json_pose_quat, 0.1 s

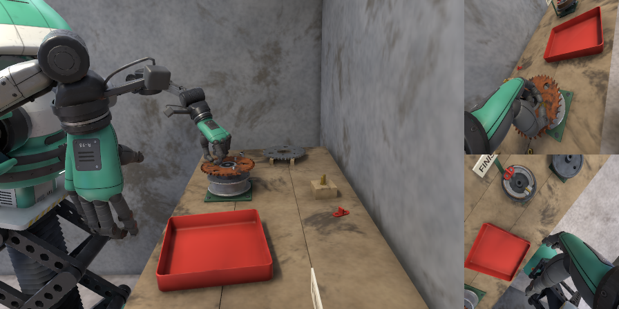R 451 -336 1045, 1 74 -67, -1 -67 -74, 96, tips 15 -12 123, 21 106 124, 4 106 125, -13 107 122, -28 104 102. L 506 133 912, -1 0 -100, -73 69 0, 2, tips 18 -34 106, 19 -58 108, 7 -44 66, -10 -40 59, -21 -40 54. Base. Camera 654 -775 1249, -10 94 -32, 99 8 -7
{"right": {"position": [0.451, -0.336, 1.045], "rotation": [0.408, -0.913, 0.005, -0.001], "gripper": 0.096, "thumb": [0.015, -0.012, 0.123], "index": [0.021, 0.106, 0.124], "middle": [0.004, 0.106, 0.125], "ring": [-0.013, 0.107, 0.122], "little": [-0.028, 0.104, 0.102]}, "left": {"position": [0.506, 0.133, 0.912], "rotation": [0.004, 0.397, -0.918, -0.001], "gripper": 0.002, "thumb": [0.018, -0.034, 0.106], "index": [0.019, -0.058, 0.108], "middle": [0.007, -0.044, 0.066], "ring": [-0.010, -0.040, 0.059], "little": [-0.021, -0.040, 0.054]}, "base": [0.000, 0.000, 0.000]}

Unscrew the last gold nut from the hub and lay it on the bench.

{"left": {"position": [0.504, 0.134, 0.909], "rotation": [0.002, 0.575, -0.818, -0.004], "gripper": 0.000, "thumb": [0.018, -0.040, 0.103], "index": [0.020, -0.049, 0.103], "middle": [0.007, -0.044, 0.063], "ring": [-0.010, -0.041, 0.057], "little": [-0.021, -0.041, 0.052]}}
